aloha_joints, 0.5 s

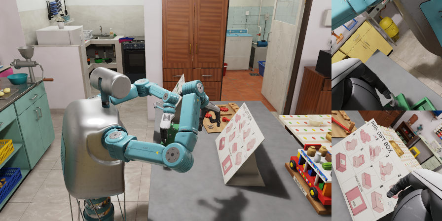R joints 112 62 -53 106 82 -106 39, 489 -335 306, 0 0 -100, 100 0 0, 55, tips 15 -1 125, 15 94 125, 6 44 74. L joints 112 8 -88 91 126 -66 -45, 374 -96 143, -1 1 -100, 56 83 0, 10, tips 19 -29 124, 15 -66 126, 6 -44 74. Torso joints 225. Base. Camera -128 -1208 854, 38 83 -41, 91 -42 -1
[1.961, 0.138, -1.542, 1.596, 2.207, -1.145, -0.786, 0.11, 0.019, -0.029, 0.124, 0.015, -0.066, 0.126, 0.006, -0.044, 0.074, 1.949, 1.088, -0.918, 1.857, 1.430, -1.849, 0.682, 0.57, 0.015, -0.001, 0.125, 0.015, 0.094, 0.125, 0.006, 0.044, 0.074, 0.225, 0.000, 0.000, 0.000]

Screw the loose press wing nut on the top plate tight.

[1.925, 0.062, -1.508, 1.465, 2.267, -1.314, -1.031, 0.00, 0.007, -0.032, 0.123, 0.016, -0.060, 0.125, 0.006, -0.044, 0.075, 1.947, 1.088, -0.918, 1.859, 1.430, -1.848, 0.683, 0.57, 0.015, 0.000, 0.125, 0.015, 0.094, 0.125, 0.006, 0.044, 0.074, 0.225, 0.000, 0.000, 0.000]
